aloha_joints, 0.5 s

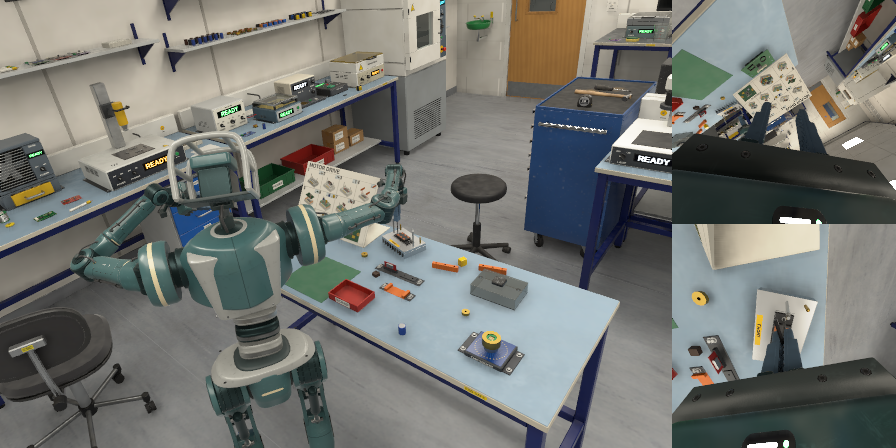R joints 61 67 -48 42 72 -91 117, 428 -670 900, 0 0 -100, 56 -83 0, 3. L joints 78 46 -58 115 80 -60 -37, 501 54 1140, 49 -68 -55, 76 3 65, 36. Torso joints 387. Base. Camera -1157 7 1883, 84 -22 -50, -32 -94 -12
[1.366, 0.795, -1.008, 2.001, 1.391, -1.039, -0.642, 0.32, 1.058, 1.165, -0.836, 0.735, 1.251, -1.596, 2.035, 0.03, 0.387, 0.000, 0.000, 0.000]

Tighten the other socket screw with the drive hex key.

[1.366, 0.795, -1.008, 2.001, 1.391, -1.039, -0.642, 0.32, 1.074, 1.165, -0.836, 0.735, 1.242, -1.611, 1.974, 0.00, 0.387, 0.000, 0.000, 0.000]
